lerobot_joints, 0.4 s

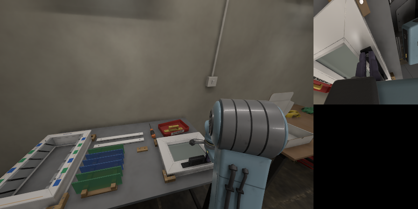R joints 5 10 -31 123 -9 56 51, 372 -197 62, 0 -1 -100, -96 26 0, 7. Torso joints 354. Camera 30 164 557, 90 -20 -40, -22 -98 0
{"j1.pos": 4.7, "j2.pos": 10.0, "j3.pos": -30.5, "j4.pos": 122.8, "j5.pos": -8.9, "j6.pos": 56.3, "j7.pos": 51.5, "grip.pos": 9, "t1.pos": 353.8}

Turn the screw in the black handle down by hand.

{"j1.pos": -4.7, "j2.pos": 11.5, "j3.pos": -42.4, "j4.pos": 123.0, "j5.pos": -4.5, "j6.pos": 57.0, "j7.pos": 95.6, "grip.pos": 1, "t1.pos": 354.2}
